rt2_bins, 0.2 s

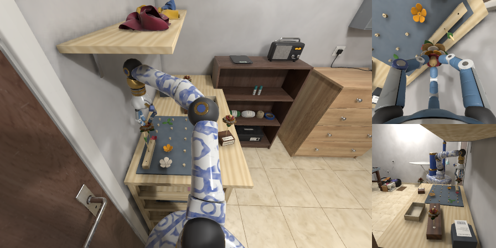R 575 -104 1044, -1 0 -100, 46 89 -1, 23, tips 0 -20 146, 17 10 146, -17 9 146. Base. Camera 6 98 1505, 60 -48 -65, -62 -78 0

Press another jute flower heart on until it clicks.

0 129 127 128 128 128 128 223 128 131 128 126 126 128 131 126 128 128 128 128
